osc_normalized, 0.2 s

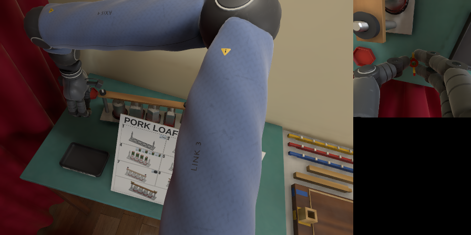R 708 130 915, -1 0 -100, -99 -11 1, 6, tips 0 -15 176, 15 12 178, -15 15 178. Base. Camera 285 -190 1608, 56 -2 -83, 16 -98 13

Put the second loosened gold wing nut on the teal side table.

[-0.028, 0.026, -0.204, -0.002, 0.003, -0.047, 1.00, 0.000, 0.000, 0.000, 0.000, 0.000, 0.000, 0.000, 0.000, 0.000, 0.000, 0.000, 0.000]
